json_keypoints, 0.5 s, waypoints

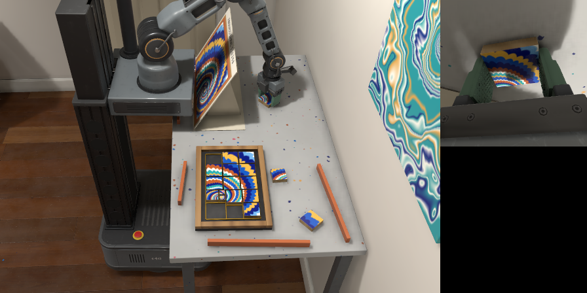R 469 84 840, -1 0 -100, 66 -75 0, 57. Base. Camera 262 -1329 2007, 1 70 -71, 100 0 1
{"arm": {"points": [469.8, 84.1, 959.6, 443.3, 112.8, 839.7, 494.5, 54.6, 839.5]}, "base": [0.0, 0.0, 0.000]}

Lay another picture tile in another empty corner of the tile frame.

{"arm": {"points": [469.7, 64.0, 999.6, 445.1, 90.8, 879.7, 492.7, 36.7, 879.5]}, "base": [0.1, 0.0, 0.000]}
